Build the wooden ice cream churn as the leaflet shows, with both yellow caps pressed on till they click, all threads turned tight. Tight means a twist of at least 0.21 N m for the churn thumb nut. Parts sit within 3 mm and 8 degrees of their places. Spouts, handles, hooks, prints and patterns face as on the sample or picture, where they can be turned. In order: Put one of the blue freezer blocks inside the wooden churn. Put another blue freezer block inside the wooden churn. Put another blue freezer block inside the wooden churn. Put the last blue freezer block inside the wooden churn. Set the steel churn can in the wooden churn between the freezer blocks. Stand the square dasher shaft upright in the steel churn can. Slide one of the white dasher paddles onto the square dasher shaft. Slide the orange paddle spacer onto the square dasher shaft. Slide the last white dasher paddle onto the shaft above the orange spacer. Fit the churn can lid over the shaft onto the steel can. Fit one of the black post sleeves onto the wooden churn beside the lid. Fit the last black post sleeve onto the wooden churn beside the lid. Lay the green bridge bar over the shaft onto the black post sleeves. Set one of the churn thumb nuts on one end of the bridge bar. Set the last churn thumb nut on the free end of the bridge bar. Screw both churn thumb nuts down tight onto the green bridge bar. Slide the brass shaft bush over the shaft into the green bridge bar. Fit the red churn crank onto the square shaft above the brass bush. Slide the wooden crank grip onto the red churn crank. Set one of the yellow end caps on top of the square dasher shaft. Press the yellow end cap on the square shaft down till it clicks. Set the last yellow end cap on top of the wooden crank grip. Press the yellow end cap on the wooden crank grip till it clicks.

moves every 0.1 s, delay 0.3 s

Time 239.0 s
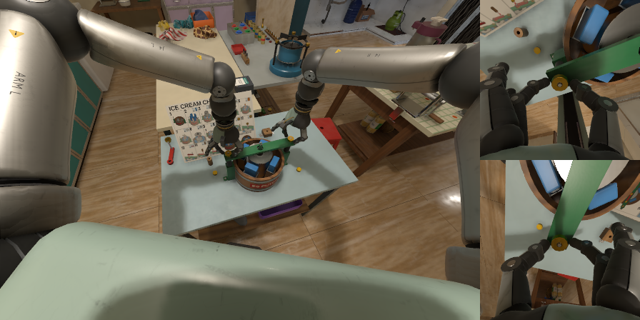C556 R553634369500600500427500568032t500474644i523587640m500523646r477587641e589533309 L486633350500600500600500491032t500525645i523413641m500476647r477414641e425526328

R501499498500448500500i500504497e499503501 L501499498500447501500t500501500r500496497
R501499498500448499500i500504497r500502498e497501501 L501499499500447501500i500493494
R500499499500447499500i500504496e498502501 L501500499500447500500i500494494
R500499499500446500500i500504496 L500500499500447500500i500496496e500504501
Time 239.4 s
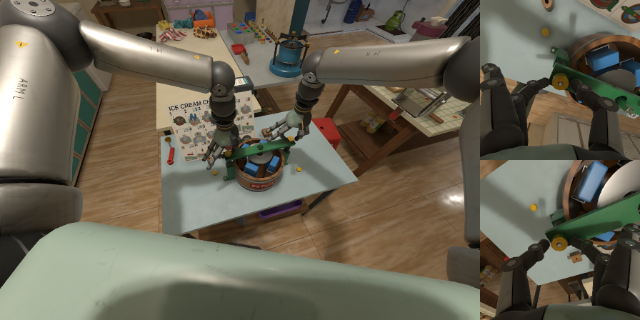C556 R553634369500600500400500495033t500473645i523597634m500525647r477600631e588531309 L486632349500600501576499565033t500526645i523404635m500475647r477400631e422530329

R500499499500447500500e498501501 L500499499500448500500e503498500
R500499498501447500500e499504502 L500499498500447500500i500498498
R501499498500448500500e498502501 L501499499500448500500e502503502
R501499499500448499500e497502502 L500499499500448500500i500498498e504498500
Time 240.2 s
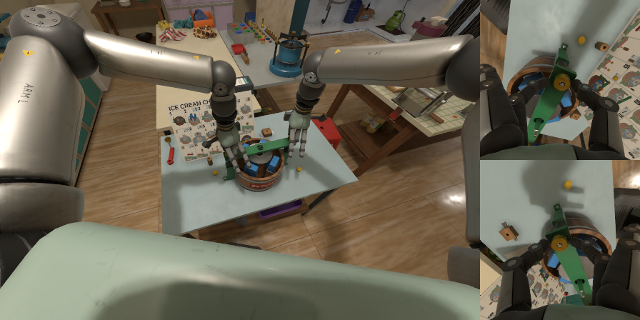C556 R553634369500600500508500400034t500473645i523599633m500525647r477602629e587530309 L486632350500600501433500574034t500527645i523401632m500475647r477397629e421533330

R501500499500448500500e498503501 L500499499500447501500e502503501
R500498499500448499500e498504502 L500499499500448500500i500496496e502499500
R500499499500449499500 L500499499500449500500i500497497
R500499499500460500500e497500501 L500500499500460500500
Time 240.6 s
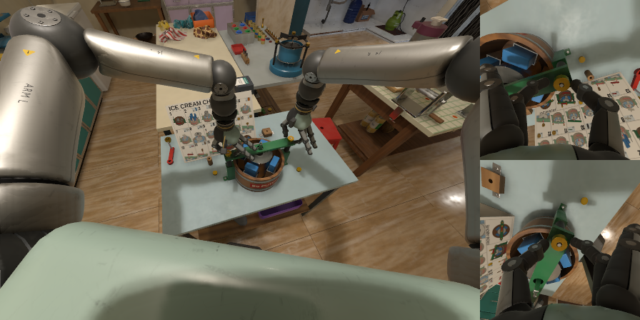C556 R553634369500600500577500436034t500473645i523599633m500525647r477602629e588530308 L487632350500600500400500503034t500527645i523402633m500475647r477397629e422534330

R499499499500473500500e500506502 L499500499500473500500e502499500
R500500499500486500500 L500499499500486500500
R501499499
L500499499500499500500
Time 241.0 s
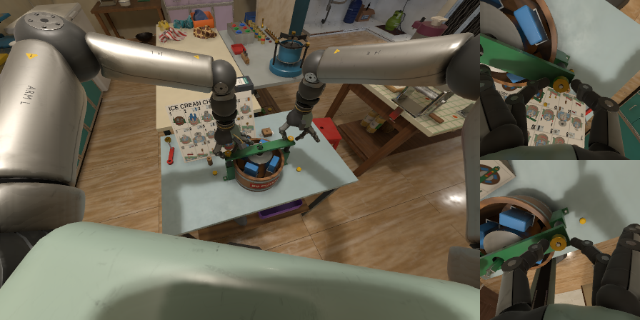C556 R553633369500600500600500502034t500473645i523599633m500525647r477602629e587530309 L487632350500600500423500437034t500527645i523398630m500475647r477397629e421535330

R500499499500500500500
hold
Rt500503500m500497500 Lt500499500m500502500
Rt500506500m500494500 Lt500495500m500505500
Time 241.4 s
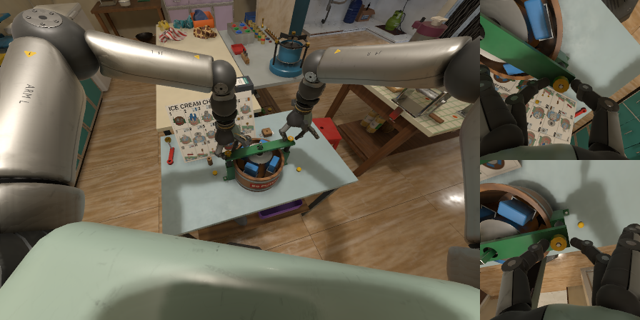C556 R553634369500600500599500515034t500473645i523599633m500525647r477602629e587531309 L487632350500600500431500427034t500527645i523398629m500475647r477397629e421534330

R500499498 Lt500492500
Rt500506500m500494500 Lt500496500m500505500
Rt500504499m500495499 Lt500501500m500505500
Rt500512495i500502498m500483493r500496503 Lt500499500m500501500
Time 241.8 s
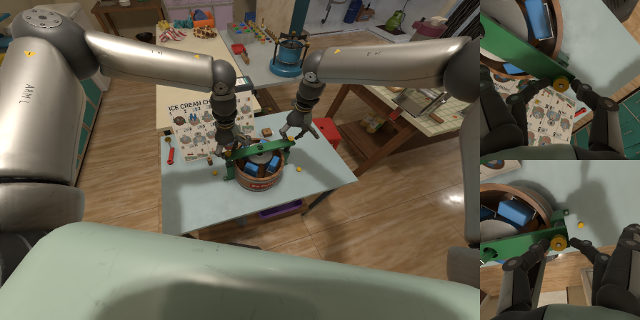C556 R554634369500600500599500515029t500475645i523599633m500522647r477602629e587531309 L487632350500600500432500427031t500526645i523398629m500477647r477397629e421534330

Rt500521491i500499501m500471485r500494505 Lt500491497i500502502m500512495r500502502
Rt500523489i500496503m500468482r500494505 Lt500479492i500505504m500527487r500506505
Rt500524490i500494504m500467483r500494505 Lt500471486i500506505m500538476
Rt500525489i500494504m500466482r500494505 Li500506505r500506505
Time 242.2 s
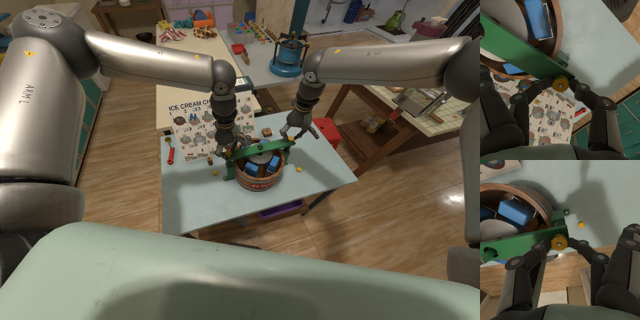C556 R553634369500600500599500515022t500478645i523598633m500518647r477601630e588531309 L487632350500600500431501427025t500524645i523398629m500481647r477397629e421534330

R500498499501502500500i500493504m500466481r500493505 L500499499500502500500t500472486i500506505m500538477r500506505
R500498499501512500500i500493504r500493504 L500498499500512500500t500472487i500507505r500506505
R501498499500524500500i500493504r500493504 L501498499501524500500i500507505r500507505
R501499498500536501500i500493504r500493504 L501498499501537500500i500507504e505492499
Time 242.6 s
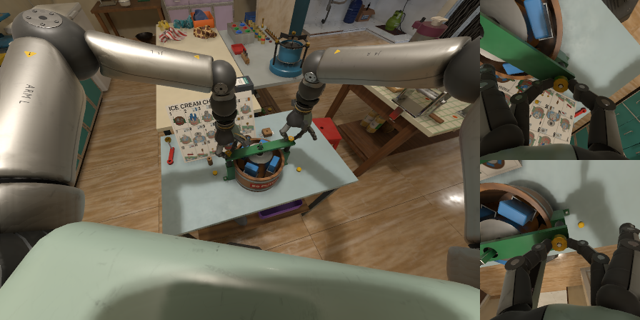C556 R553634369500600500599500515019t500479645i523592638m500516646r477594636e588531309 L487632350500600500431500427019t500521644i523403634m500484645r477403634e422534330

R500499498500545501500i500493504m500466482r500493504 L501498499500548500500i500507504
R500499498500550500500 L501498499500553500500i500506504r500502501
R500499498500551500500 L501498499500553499500i500507503r500502501e506489498
R500499498500550500500t500524489i500498501r500497501e499507502 L501498499500553499500i500505502r500503502
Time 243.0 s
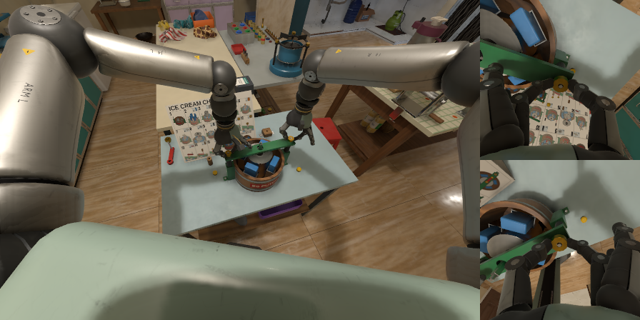C556 R554634369500600500598500481019t500479645i523584642m500516646r477586641e589533309 L487632350500600501411500455019t500521644i523411640m500484645r477410640e422532329

R500499498500550501500e499503501 L502498499501554499500i500502501r500504502
R500499498500550501500e498501501 L502498500501554499500i500503501
R500499498500550500500m500467482r500499501e498502501 L503498500501553500500
R500499499500550500500e496502502 L503498499501553500500r500502501
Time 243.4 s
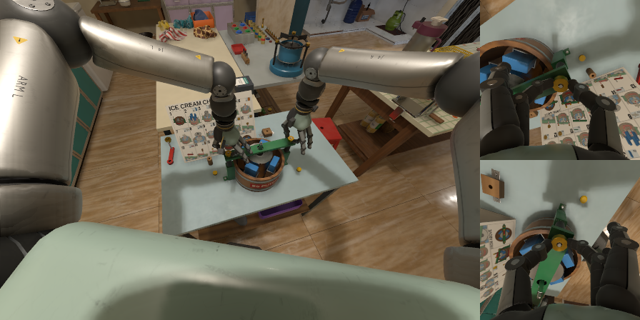C556 R553634369500600500558500419019t500480645i523579645m500517646r477580644e591538309 L486633349500600500405500532019t500521644i523420644m500484645r477413641e424527328

R500499499500551500500e496502502 L503498499500554499500r500503501
R500499499500550500500e497501501 L503498499500554499500e503501501
R500499498500550501500e498501501 L503498499500554499500
R500499499500551501500e498501501 L504498499500554499500r500503501e502503501
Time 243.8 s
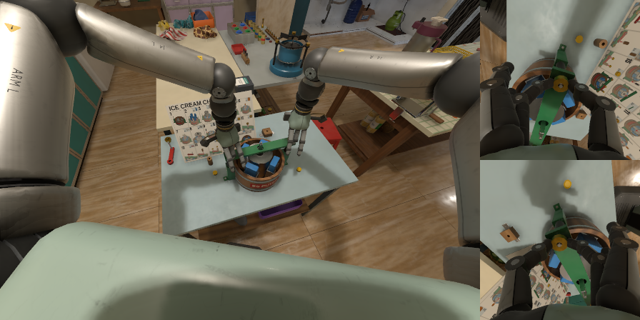C556 R553634369500600500485500401019t500480645i523579645m500517646r477579645e591538309 L486633349500600501458499591019t500521644i523422645m500484645r477417643e427522327

R501499499500551500500e497503502 L504498498501554500500e503502501
R500499499500551500500e497502502 L504498498500554499500e502502501
R501499498501550500500e497501501 L504498498500554499500e502501501
R501499498501551500500e496499501 L503498497500554499500e503500501
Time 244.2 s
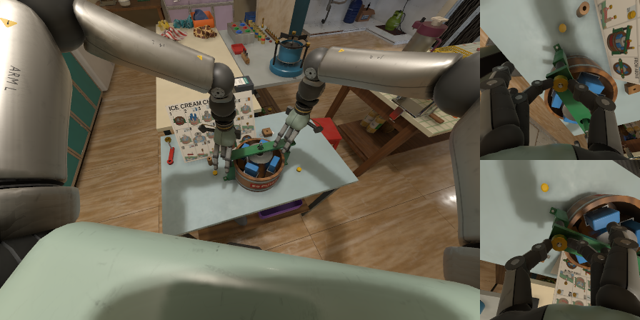C556 R553634369500600500421500439019t500480644i523579645m500517646r477578645e591538309 L486633350500600500536500593019t500520644i523423645m500484645r477420644e427521327

R501499499500550500500 L503498497500553500500e502501501
R501499499500551501500e496501502 L503498497500555500500
R501499498500551501500 L503498497500554499500e500503501
R501499498500551500500e496501502 L502498497500554499500
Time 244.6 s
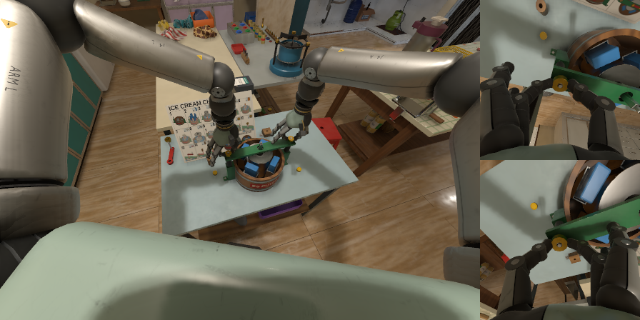C556 R553634369500600500401500510019t500480644i523579645m500517646r477578645e591538309 L486633350500600500592500539019t500520644i523423645m500483645r477422645e427521326

R501499499500551500500 L502498497500554499500e500503501
R501499498500551500500e496500502 L501498497500554500500t500475488m500538478e500504502
R501499498500548500500 L501498497500551500500
R501499498500539500500m500465481r500501499 L501499498500541500500
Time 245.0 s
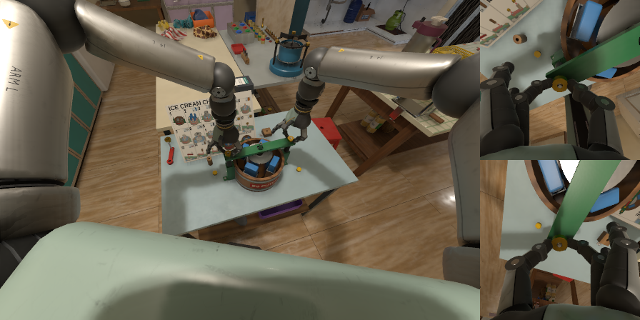C556 R553634369500600500436500577019t500480644i523579645m500517646r477578645e591538309 L486633350500600501592500460019t500520644i523423645m500483646r477422645e427521326

R501498498500527500500e499505501 L501498498500528500500
R501499499500515500500 L500498498500515499500
Rr500499500 Lm500537479
hold
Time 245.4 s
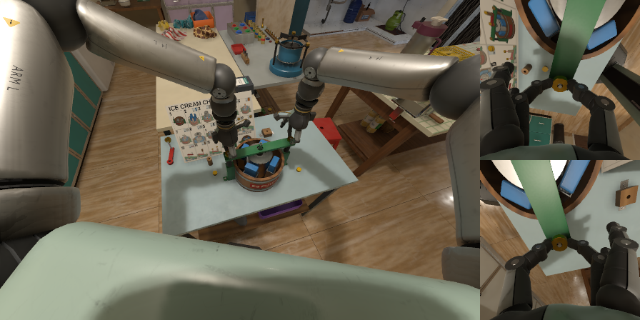C556 R553634369500600500499500600019t500480644i523579645m500517646r477578645e591540309 L486633350500600501541501409019t500520644i523423645m500483646r477422645e428520326

R500499498
hold
Rt500518493m500473488 Lt500481492m500529486
Rt500506498m500490497 Lt500493498m500511497
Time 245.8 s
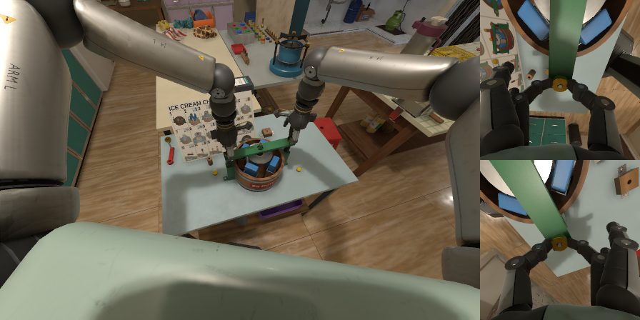C556 R553634369500600500512500599019t500480644i523579645m500517646r477577645e591540309 L486633350501600501529501404019t500520644i523423645m500483646r477422645e428520326

R500499499500500500500t500499500m500499500 L500498498500500500500t500501500m500500501
R500499499500498500500m500500499 L500499498500497500500m500500499
R500499498500494500500m500500499 L500499499499493500500m500500499
R500499499500485500500t500499500m500500499 L500499499499485500500t500501500
R500499499500475500500t500497500m500502500 L500499499500476500500t500503500i500498499m500498500r500498499
R499499499500464500500t500495500i500508496m500505500r500508496 L500499499500467500500t500505500m500497500
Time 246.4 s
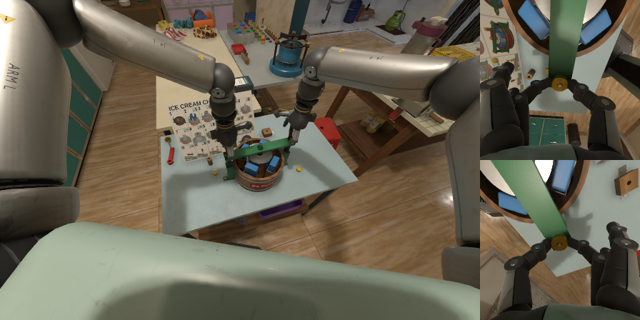C556 R553634369500600500510500600023t500478645i523579645m500519647r477577645e591540309 L486632350500600501532501405023t500521644i523423645m500480647r477422645e428520326

R499499498500455500500t500494500i500514492r500514492e492489501 L499500498500460501500t500504500m500497500
R500499498500451500500t500497500i500514492r500514492 L499500498500457500500t500501500m500498499
R500498499501450500500t500499500i500512492r500513492 L500499498500456500500e497507502
R499498499501451500500t500501500i500509493r500510493 L500499498500457500500t500500501i500490495m500499500r500490494
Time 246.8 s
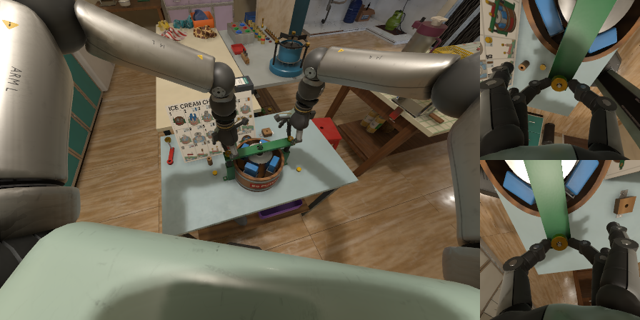C556 R553634369500600500473500596028t500476645i523580644m500521646r477579644e590538309 L486632350500600500562500422028t500524644i523422644m500478647r477421644e426522327

R500499498500453499500r500508494 L500499499500457500500t500501500i500484491r500486492
R500499498500462499500r500507495 L499500499500456501500m500499501r500482489
R500499499500474500500i500504496e497502502 L500500499500457501500t500501500i500488492
R500499499500486500500i500503497 L500499498500457500500i500491493r500492494
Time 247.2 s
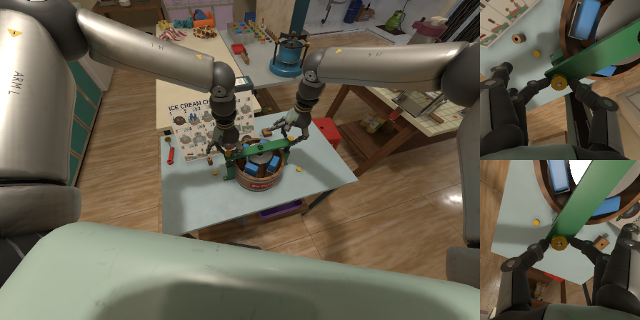C556 R553634369500600500415499553034t500473645i523596635m500524646r477595635e588532309 L486632350501600501597500476031t500525645i523419643m500476646r477418643e424525328

Rr500501499 L500499498500458500500i500493494r500495496
L500499499500466500500
L500499499500475500500
Ri500505496 L500499499500486500500i500498499
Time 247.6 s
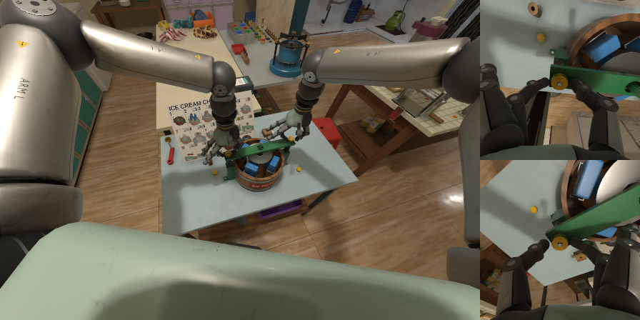C556 R553634369500600500401500513033t500473645i523596635m500524646r477602629e587531309 L486633350500600501591500541033t500526645i523402633m500475647r477401632e422530329

hold
hold
Rt500502500i500506495m500499500 Lt500499500m500502500
Rt500505500m500496500 Lt500495500m500505500
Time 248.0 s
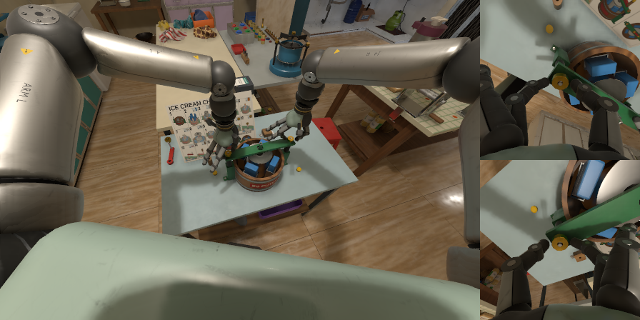C556 R553634369500600500401500513033t500473645i523595636m500524646r477603629e587531309 L486632350500600501569499573033t500526645i523398629m500475647r477398629e421533329

Rm500492500 Lm500505500
Rt500505500m500496500 Lm500505500
Rt500505500m500496500 Lm500505500
Rt500502500m500501500 Lt500496499m500507498
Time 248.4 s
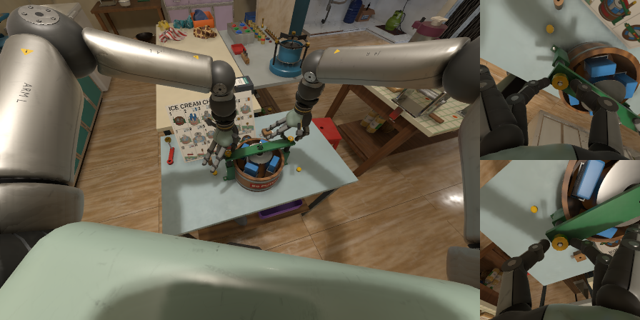C556 R553634369500600500401500513031t500475645i523601631m500523646r477603629e587531309 L486632350500600501568499573030t500525645i523397629m500477647r477398629e421533329

Rt500510496i500499501m500484494r500497502 Lt500486495i500503503m500521491r500503502
Rt500520491i500496503m500469485r500494505 Lt500477490i500506505m500533482r500506505
R500499499500502500500t500527486i500493506m500459475r500494505 L500499499500502500500t500475488i500506505m500536479r500506505
R500499499500511500500i500493505m500460476r500494505 L500499499500509500500t500474488i500506505m500537479r500506505e505496500
R500499499500521500500t500526487i500494505r500494505 L500499499500517500500t500473487i500506505m500539477r500506505
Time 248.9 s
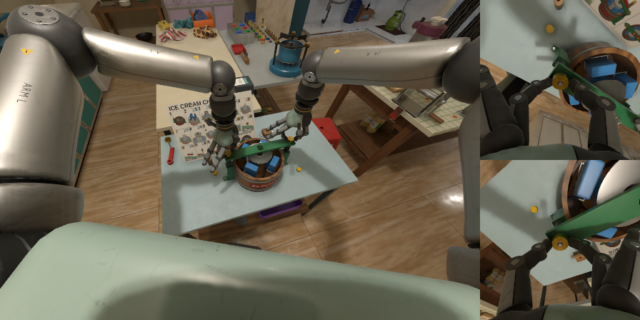C556 R553634369500600500401500513023t500479645i523602630m500520646r477602630e587531309 L486632350500600501569499573022t500522645i523398629m500482646r477399630e421533330

R500499499500526500500i500493505r500493505 L499498500501522500500i500506505r500507505
R500499499500525500500i500493504r500493504 L499498501501523500500i500506504m500539477r500506504
R500499499500516500500i500495503m500460477r500493504 L498499502501523500500i500504503
Ri500495503r500493504 L498499503501523500500t500476488i500503502r500504502
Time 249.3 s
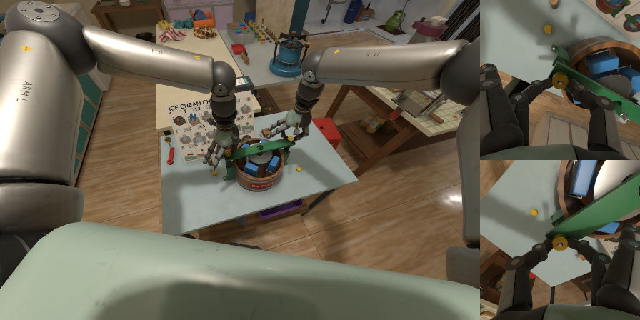C556 R553634369500600500404500528020t500481644i523594636m500518646r477595635e588533309 L486633349500600500578500563018t500519644i523405635m500483646r477406636e422531329

Ri500493504r500493504 L498498503501523499500i500503502m500538478r500504502
Ri500494503r500493504 L499498504501521499500i500501501r500504502
L499498504501514500500t500477489i500501501r500505503
Ri500497501r500496502
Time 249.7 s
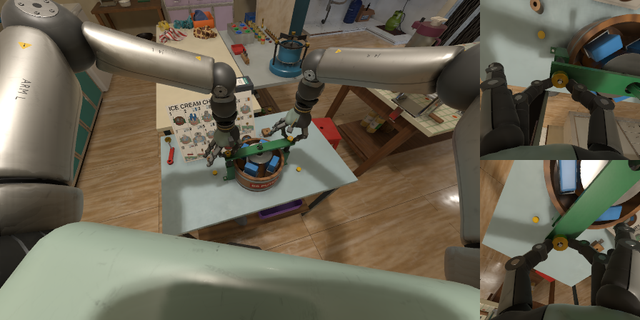C556 R553634369500600500413500549020t500481644i523587641m500519646r477586641e589535310 L486633349500600500594500534017t500518643i523410640m500483646r477412640e423530330

Ri500497501 Li500500499r500504502
hold
Rt500520491m500468484 Lt500482492i500499499m500530485r500501500
Rt500507497i500501500m500488496 L499499504t500494498i500501501m500511496r500499499
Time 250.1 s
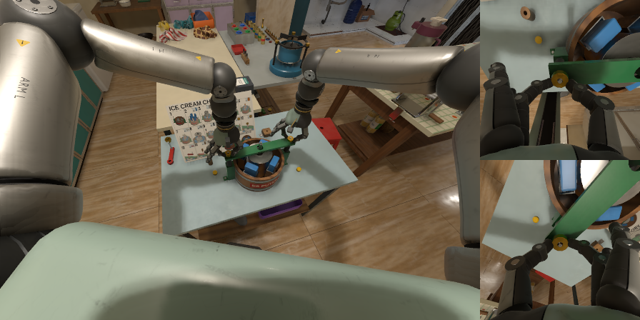C556 R553634369500600500413500549020t500481644i523581644m500519646r477580644e589535310 L486633349500600500599500514017t500518643i523412641m500483646r477418643e423529329

R499500499t500499500m500500501r500501500 Lt500501500i500503503m500500501r500498499
Rm500501500 Li500502502m500501500
Li500500501m500501500r500499500
R500499499t500500499m500500499 Lt500500499m500501499
